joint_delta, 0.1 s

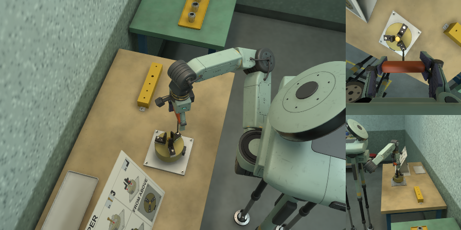R joints 83 110 -51 122 -51 108 19, 519 -74 221, 1 1 -100, 56 -83 0, 78. Torso joints 619. Base. Camera 349 616 1351, 14 -52 -84, -96 -29 1

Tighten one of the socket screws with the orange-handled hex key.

R496496501497502505223490 B500500500
